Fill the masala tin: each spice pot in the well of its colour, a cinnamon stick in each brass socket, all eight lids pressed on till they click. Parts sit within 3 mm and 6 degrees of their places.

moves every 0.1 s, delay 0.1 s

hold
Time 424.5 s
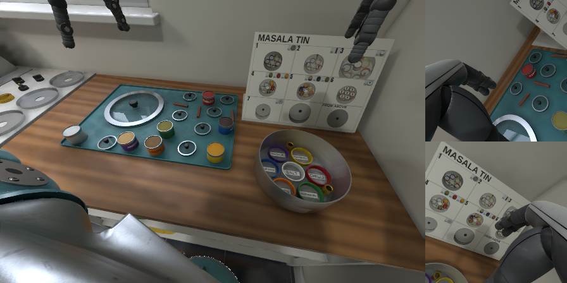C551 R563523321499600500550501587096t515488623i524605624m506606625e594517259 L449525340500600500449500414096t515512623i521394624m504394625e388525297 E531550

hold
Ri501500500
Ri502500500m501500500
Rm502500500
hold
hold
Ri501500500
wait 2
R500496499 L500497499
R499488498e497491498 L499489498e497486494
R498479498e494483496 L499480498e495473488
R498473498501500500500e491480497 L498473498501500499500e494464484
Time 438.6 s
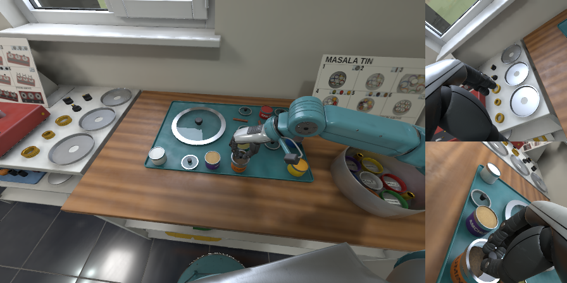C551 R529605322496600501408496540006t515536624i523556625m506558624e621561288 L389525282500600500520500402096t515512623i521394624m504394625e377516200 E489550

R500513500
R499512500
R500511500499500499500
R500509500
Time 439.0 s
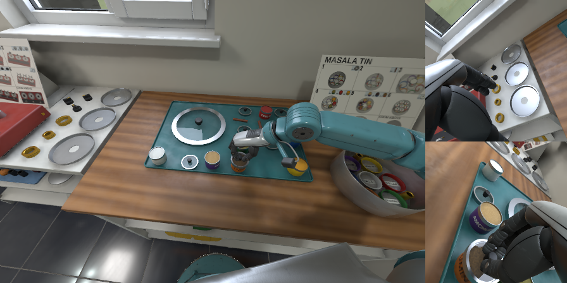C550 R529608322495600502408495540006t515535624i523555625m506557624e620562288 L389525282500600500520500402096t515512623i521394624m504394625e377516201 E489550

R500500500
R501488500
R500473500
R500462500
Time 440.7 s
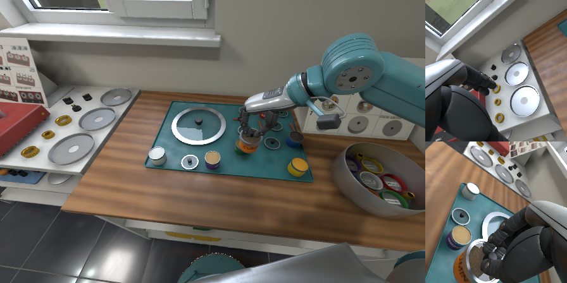C551 R533573320496600501410496544006t515535624i523555625m506557624e622549290 L389525282500600500520500402096t515512623i521394624m504394625e377516200 E489550

R535461483500504500500
R540466481500504500500
R544472479500504500500
R547477478499503500500
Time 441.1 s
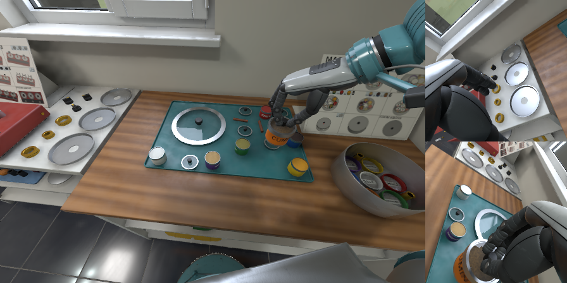C551 R548558313496600502414496550006t515535624i523555625m506557624e631540279 L389525282500600500520500402096t515512623i521394624m504394625e377516200 E489550

R549482478499503499500
R550485477499503499500e515483429
R550488477500503500500e507487428
R551490477500504500500e500492432
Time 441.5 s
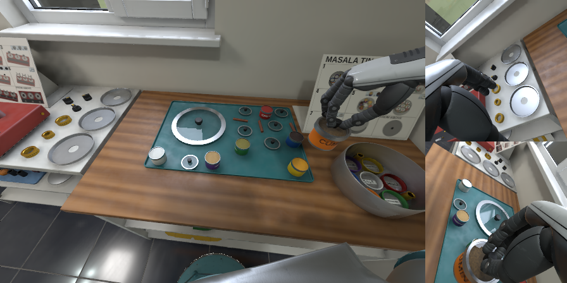C551 R568550303496600502416496554006t515535624i523555625m506557624e640532252 L389525282500600500520500402096t515512623i521394624m504394625e377516200 E489550

R552493478e496498439
R553495479499503500500e493504449
R554499481499503500500
R555503483499503499500
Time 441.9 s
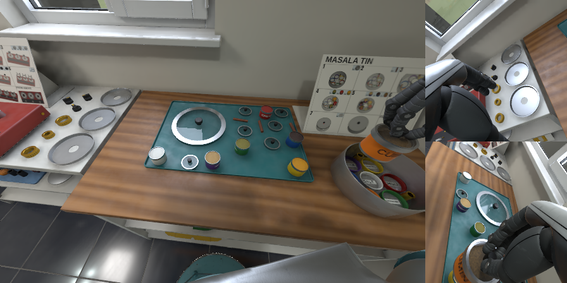C551 R589547294495600502419495558006t515535624i523555625m506557624e639531226 L389525282500600500520500402096t515512623i521394624m504394625e377516200 E489550

R554509487499503499500
R553516492
R548526498499502499500
R543535503500503499500
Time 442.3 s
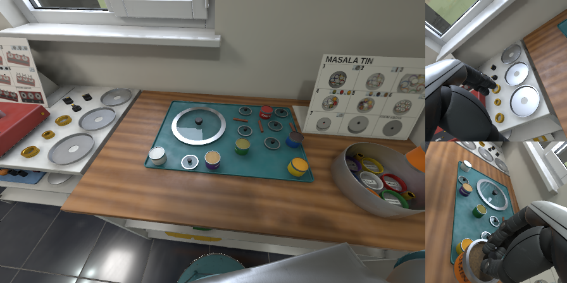C551 R611552290495600502421495561006t515535624i523555625m506557624e635535213 L389525282500600500520500402096t515512623i521394624m504394625e377516200 E489550

R536543505
R529548505500502499500
R520550504499502498500
R513549503500502498500
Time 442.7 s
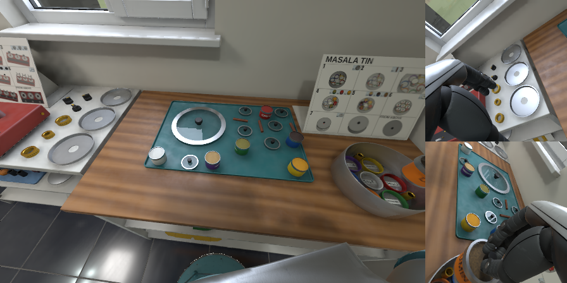C551 R624570292496600502423495563006t515535624i523555625m506557624e634538211 L389525282500600500520500402096t515512623i521394624m504394625e377516200 E489550

R507541501500501499500
R504530500500501500500
R501516500
hold
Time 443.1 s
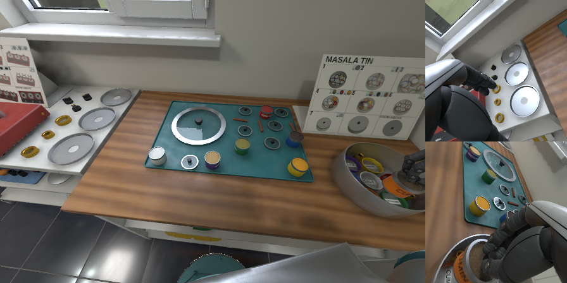C551 R627586292496600502424496565006t515535624i523555625m506557624e634541210 L389525282500600500520500402096t515512623i521394624m504394625e377516200 E489550

hold
hold
R500513501500500499500e500506501
R500527502499500499500
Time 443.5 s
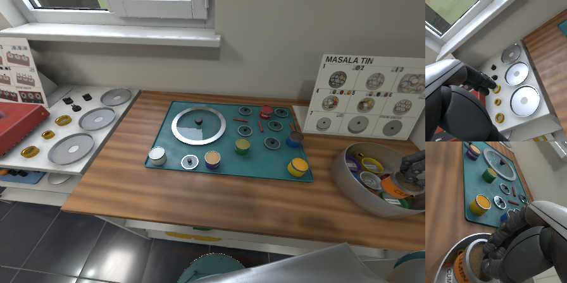C551 R627587292497600502424496565006t515535624i523555625m506557624e634541210 L389525282500600500520500402096t515512623i521394624m504394625e377516200 E489550

R499536502
R500537500
R500530500
R500521500
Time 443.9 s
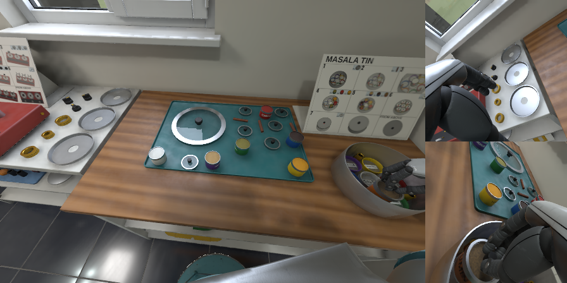C551 R627601293497600501424497565006t515535624i523555625m506557624e634544211 L389525282500600500520500402096t515512623i521394624m504394625e377516200 E489550

R500515500
R500512499
R500507500
hold
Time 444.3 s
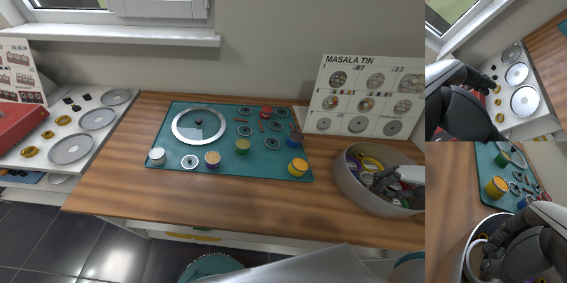C551 R627607293497600501424497565006t515535624i523555625m506557624e634546212 L389525282500600500520500402096t515512623i521394624m504394625e377516200 E489550

hold
hold
R500502500t501506498i500497499m500497499
Rt499500500i500499500m500499500
Rt500499500i500501500m500501500
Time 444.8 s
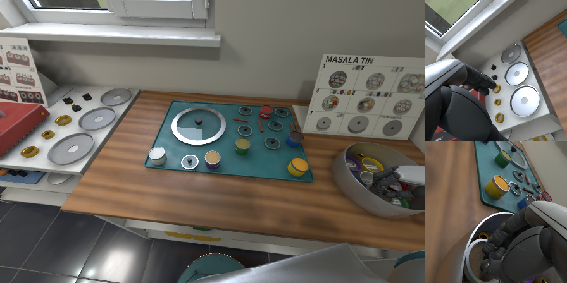C550 R627607293497600502424497565007t515535624i524555625m506557624e634546212 L389525282500600500520500402096t515512623i521394624m504394625e377516200 E489550

R500499500t500499500i500502500m500502500
R500489500t500498500i500503500m500503500
R499478501500499500500t500498500i500503500m500504500
R491474503500497500500t500494500i500508500m500506500
R482479506500494500500t501496500m500505501
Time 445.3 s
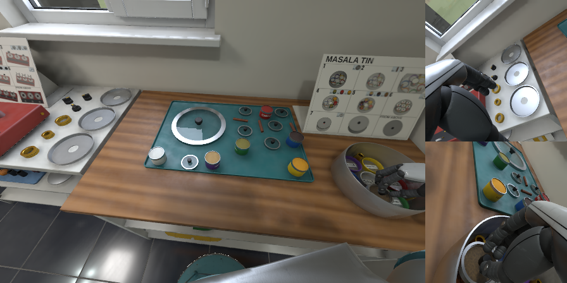C551 R627603293497600502424497565012t514532624i524558625m506560624e634545211 L389525282500600500520500402096t515512623i521394624m504394625e377516200 E489550

R468487511500491500500m501504501e505499512
R456493514500488500500e507502518
R449497517500487500500i500501500
R447500518500487500500
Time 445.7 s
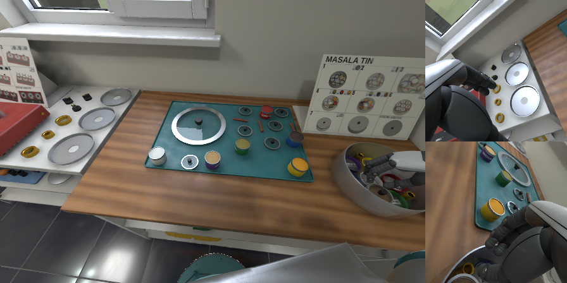C551 R615597297497600501416497555022t515528624i524565625m506565625e636544216 L389525282500600500520500402096t515512623i521394624m504394625e377516200 E489550

R446503518501487501500
R446504517501487501500
R447504517500488501500
R447505517500489501500
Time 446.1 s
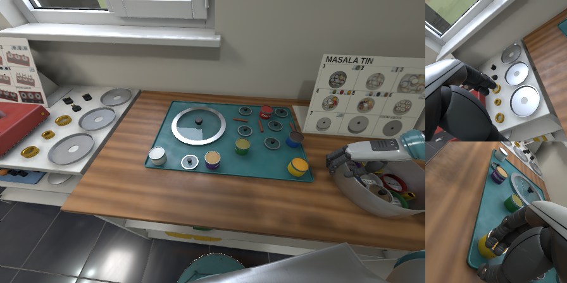C551 R592598304497600501408497538023t515528624i524565625m507565625e640542231 L389525282500600500520500402096t515512623i521394624m504394625e377516200 E489550

R447505517501490501500
R447505517501490500500
R447505517501491500500
R446505516501491501500
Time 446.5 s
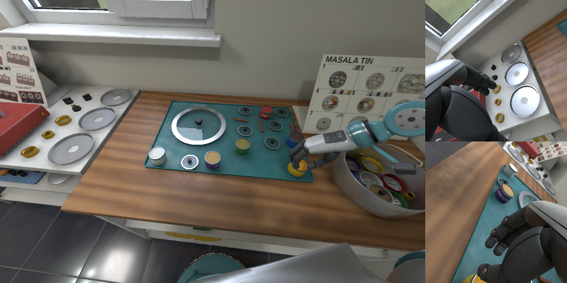C551 R570600311497600500403497523023t515528624i524565625m507565625e640541253 L389525282500600500520500402096t515512623i521394624m504394625e377516200 E489550

R446505515501491501500
R446504515501492501500e474496557
R446504514500493500500e469496555
R446502514501493500500e465497551
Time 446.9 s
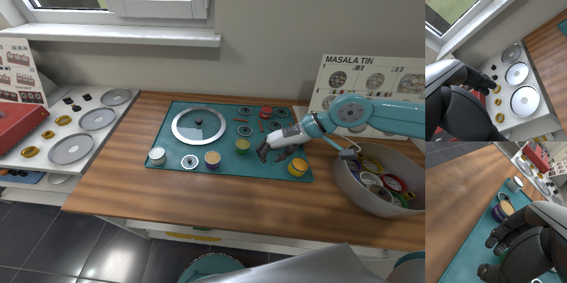C551 R548602317496600500401496511023t515528624i524565625m507565625e631540278 L389525282500600500520500402096t515512623i521394624m504394625e377516200 E489550

R445503512500494501500e461500547
R445502511501494501500
R445501509501495501500
R445500507501495501500
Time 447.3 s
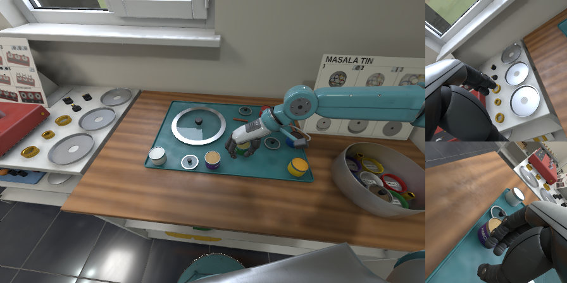C551 R525603322496600500400496502023t515528624i524565625m507565625e615539298 L389525282500600500520500402096t515512623i521394624m504394625e377516200 E489550

R445500505500496500500e451499530
R444500504500496500500e450498526
R447500503501497501500e450500521
R451502502501498501500e456503515
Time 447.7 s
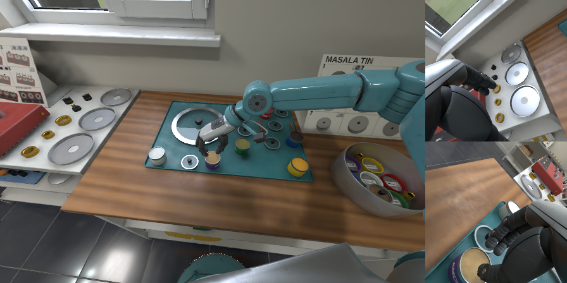C551 R502603325497600499400497495023t515528624i524565625m507565625e594539311 L389525282500600500520500402096t515512623i521394624m504394625e377516200 E489550

R463505502501498501500e464505510
R475508501
R488507501
hold
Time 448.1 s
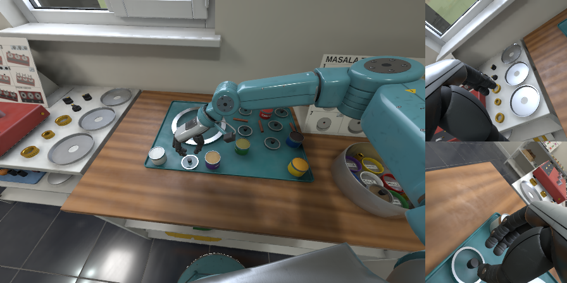C551 R485605325496600500400496492023t515528624i524565625m507565625e579541316 L389525282500600500520500402096t515512623i521394624m504394625e377516200 E489550

R500500500500500500500
hold
hold
R501509500
R501517500
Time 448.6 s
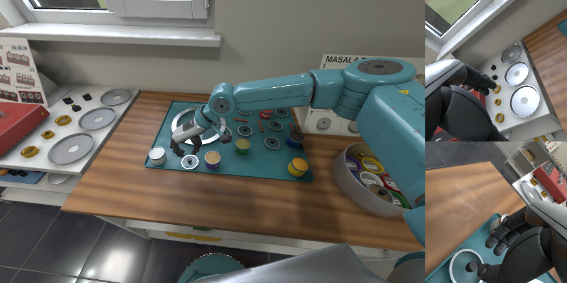C551 R484606325496600500400496492023t515528624i524565625m507565625e578542316 L389525282500600500520500402096t515512623i521394624m504394625e377516200 E489550

R500521500
R500519500
R500516499
R500512500t500501500i500498500m500498500
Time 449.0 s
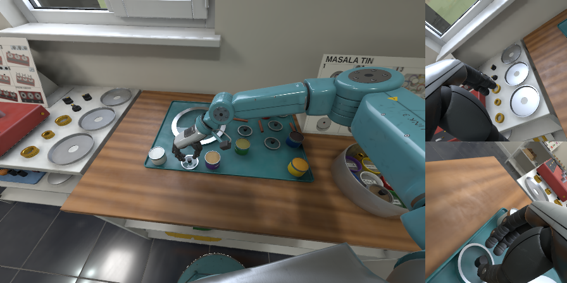C551 R485613325496600500400496492023t515528624i524565625m507565625e577546316 L389525282500600500520500402096t515512623i521394624m504394625e377516200 E489550

R500507500t500503500i500496500m500495500
hold
R500501500t500503500i500496500m500495500
Rt500503500i500496500m500495500
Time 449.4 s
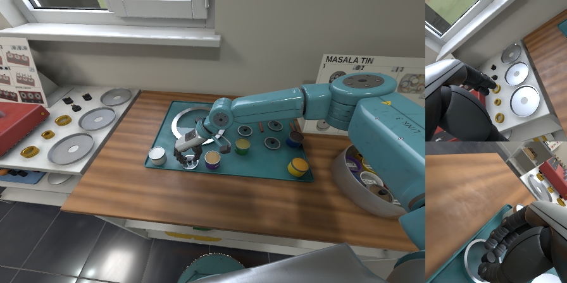C551 R484616325496600500400496492017t515530624i524562625m507562625e577548316 L389525282500600500520500402096t515512623i521394624m504394625e377516200 E489550

R500501500i500496500m500495500
Rt500503500i500495500m500495500
Ri500495500m500499500
Rt500498501i500495500
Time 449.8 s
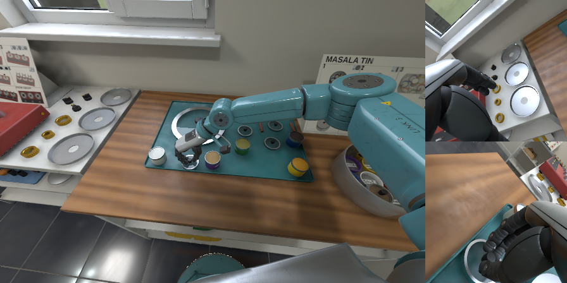C551 R484617325496600500400496492010t516532624i524558625m507557626e577548316 L389525282500600500520500402096t515512623i521394624m504394625e377516200 E489550

Rt499500500i500499500m500498499
R500494500t500505499i499498499m500496499
R500482500t501511497i499498498m499495498e502487501
R495472501500501500500e498482502
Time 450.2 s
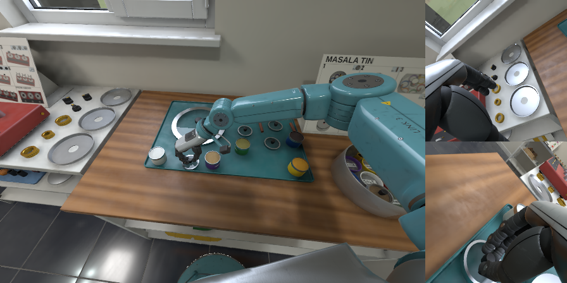C551 R484616325496600500400496492009t515531624i524555626m507556625e577548316 L389525282500600500520500402096t515512623i521394624m504394625e377516200 E489550

R486470502500502500500t501510497i499496499m499495498e491482502
R473472504500503500500e478485503
R460475506500505500500i499495499e466486503
R453479506500507500500t500508498e457488502
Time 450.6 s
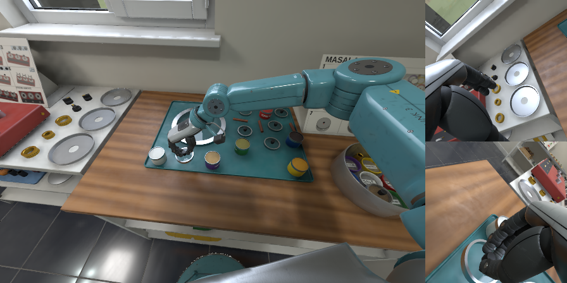C551 R479605326496600500400496494007t516534624i524556625m506556625e573541317 L389525282500600500520500402096t515512623i521394624m504394625e377516200 E489550

R452479507500509500500e456487499
R458483506500509501500t500510497i499495498m500494497e461489497
R469492504500508501500t500512496i499494498m500493497
R482499503501505501500t500513496
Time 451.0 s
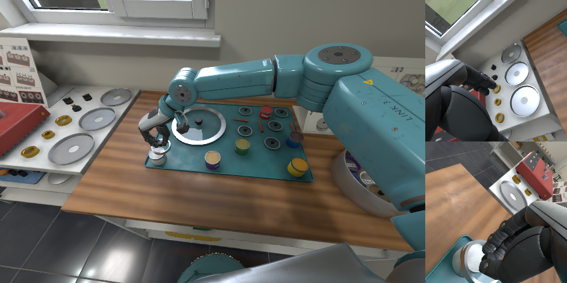C551 R460596329496600500400496506007t516534624i524555625m506555625e555536316 L389525282500600500520500402096t515512623i521394624m504394625e377516200 E489550

Rt500511497i499495499m500494498
R499500501t500508498i499496499m500495498
hold
Ri499496498
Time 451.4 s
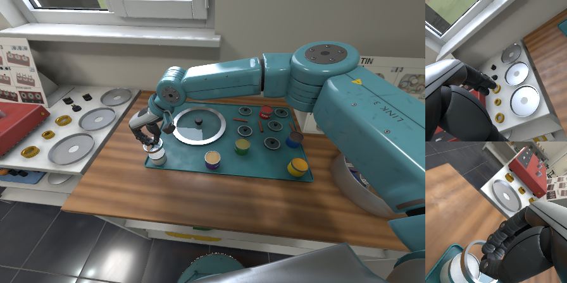C551 R455596330495600501401495510007t516534624i524555626m506555626e551536316 L389525282500600500520500402096t515512623i521394624m504394625e377516200 E489550

Rt500509497
hold
R500505499
R499515499500500502500
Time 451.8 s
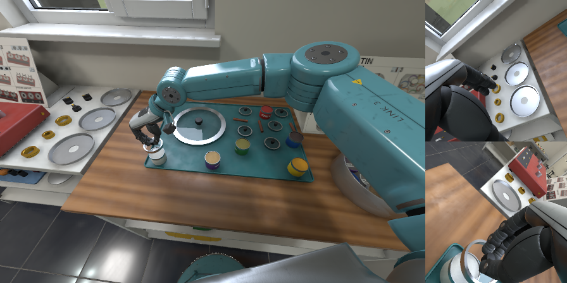C551 R455596330495600501401495510007t516533624i524555625m507555626e551536316 L389525282500600500520500402096t515512623i521394624m504394625e377516200 E489550

R499521499
R500521500
R500517500
R500514500
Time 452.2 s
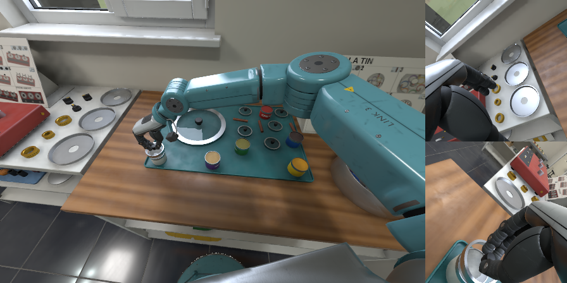C551 R455603329494600501401494510007t516533624i524555625m507555626e551540316 L389525282500600500520500402096t515512623i521394624m504394625e377516200 E489550

R500513500
R500513500
R500511500
Rt500510497
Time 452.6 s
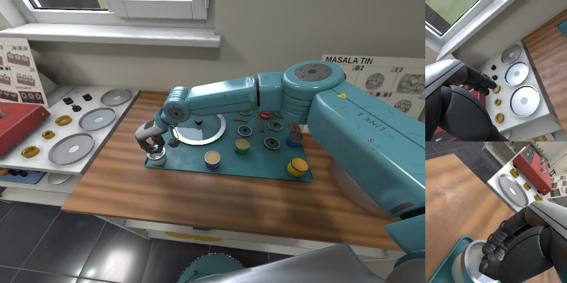C550 R455608330493600501401493510007t516533624i524554625m506555625e550543316 L389525282500600500520500402096t515512623i521394624m504394625e377516200 E489550

R500504500t501512497i499496498m499494497e499497500
R501494500t501513496i499495498
R500480500
R500465500
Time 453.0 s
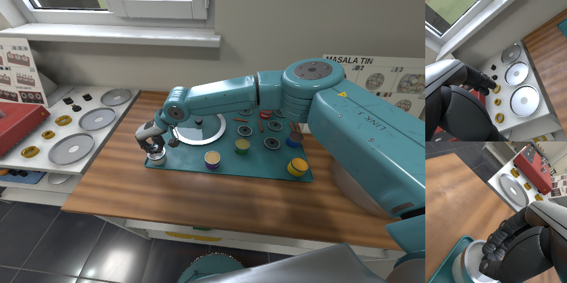C551 R455607329494600501401494510006t516533624i524554625m506555625e550542316 L389525282500600500520500402096t515512623i521394624m504394625e377516200 E489550

R500461500
R500467500
R500478500
hold
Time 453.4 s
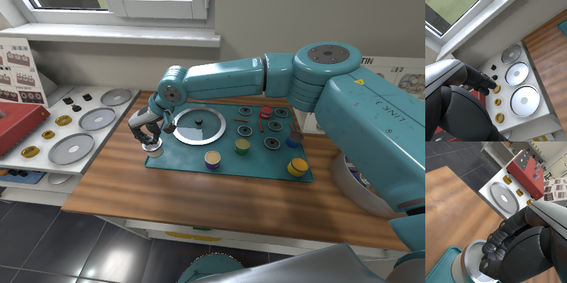C551 R455594329493600501401493510006t516534624i524555625m506555625e552535316 L389525282500600500520500402096t515512623i521394624m504394625e377516200 E489550

hold
hold
hold
R510493499500502500500e510490501
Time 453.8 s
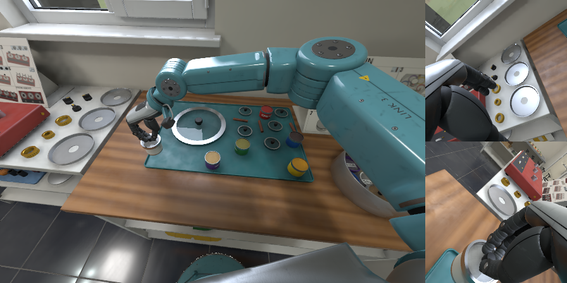C551 R455591329494600501401494510006t516534624i524555625m506555625e552534316 L389525282500600500520500402096t515512623i521394624m504394625e377516200 E489550

R523486498500504500500e525481501
R539485499500506500500e538480501
R549489498500507500500e547484499
R554493497500507500500e553485495
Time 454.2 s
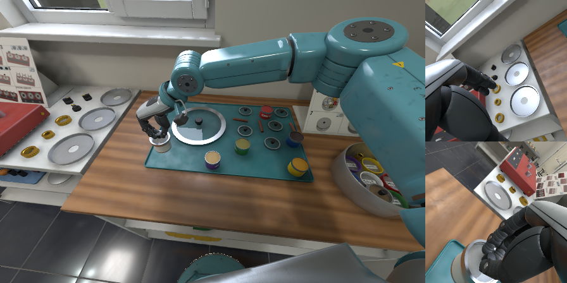C550 R467586329493600502402493516006t516534624i524555625m506555625e561528316 L389525282500600500520500402096t515512623i521394624m504394625e377516200 E489550

R555494497500507500500
R556495496499507499500
R557497496499507499500
R556498497500507499500
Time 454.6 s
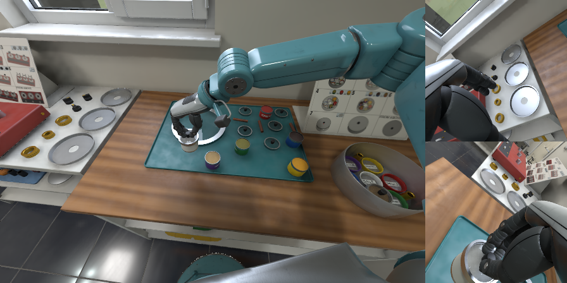C551 R489584327493600502404493526006t516534624i524555625m506555625e584524313 L389525282500600500520500402096t515512623i521394624m504394625e377516200 E489550

R556499497500506499500t500512497i498494498e552499476
R556499497499506499500
R556498497499506500500
R557499497500506499500
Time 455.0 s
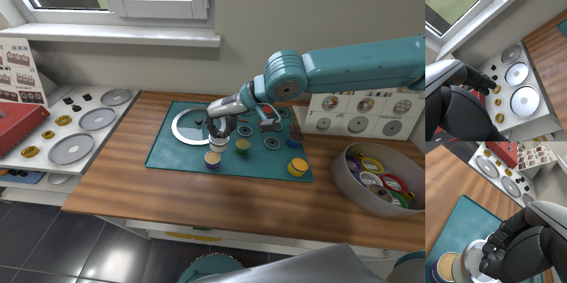C551 R513584326494600503407493535006t516534624i523555625m506555625e605524304 L389525282500600500520500402096t515512623i521394624m504394625e377516200 E489550

R557499496500506499500
R556499495499506499500
R556499495499506499500
R557499495500506499500
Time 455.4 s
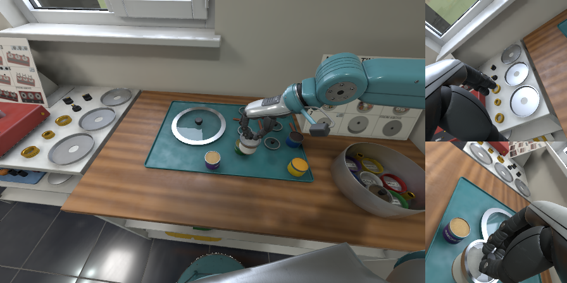C551 R536583324494600503410493543006t516534624i523555625m506555625e625530287 L389525282500600500520500402096t515512623i521394624m504394625e377516200 E489550

R557500495500505499500
R557500494500505499500
R556500494499505499500
R556499494499505499500t499512496e510521452
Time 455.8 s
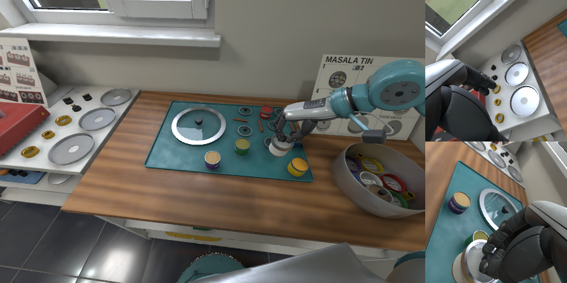C551 R559583322495600504414493550006t516534624i523555625m506555625e637538265 L389525282500600500520500402096t515512623i521394624m504394625e377516200 E489550

R557500493500505499500e507522454
R556500492500505499500e503521458
R556500491499505499500e500519463
R556500490499505499500
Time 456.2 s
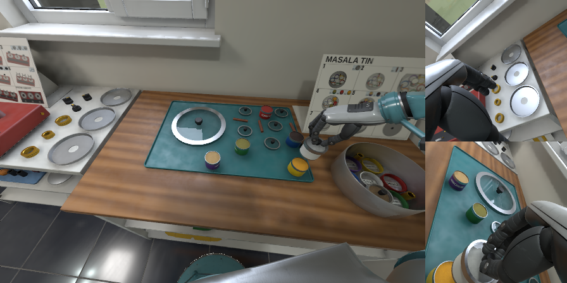C551 R582583319495600505418493556006t515534624i523554625m506555625e640547246 L389525282500600500520500402096t515512623i521394624m504394625e377516200 E489550

R556500490499505499500
R556500489500504499500
R556500489500504500500e496509479
R556501489499504500500e496509484
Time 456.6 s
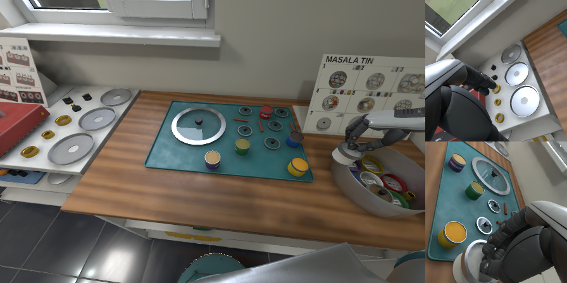C551 R605583314496600505421493562006t515534624i523554625m506555625e639552233 L389525282500600500520500402096t515512623i521394624m504394625e377516200 E489550

R555502489499504499500e497506490
R553503489500504499500e498502492
R550504489500503499500e499501495
R540505492500503499500e500499499
